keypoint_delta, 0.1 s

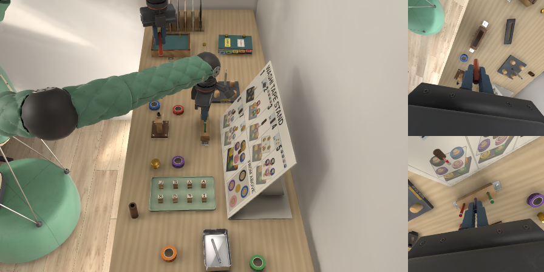R 19 901 931, 0 100 0, -21 0 -98, 6. L -141 730 1127, 0 100 0, 96 0 29, 13. Camera 973, 1 73 68, 100 -2 0

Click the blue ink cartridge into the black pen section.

R500476500498500494501500506 L500500500487499496512499504
